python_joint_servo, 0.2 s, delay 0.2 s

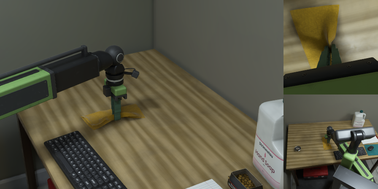R joints -57 167 1 -91 17, 410 575 14, 0 0 -100, 64 -77 0, 8. Torso joints 443. Camera 886 -944 948, -21 86 -47, 97 23 -1
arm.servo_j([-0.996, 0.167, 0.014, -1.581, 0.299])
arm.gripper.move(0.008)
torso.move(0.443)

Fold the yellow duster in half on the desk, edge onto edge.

arm.gripper.move(0.006)
torso.move(0.474)
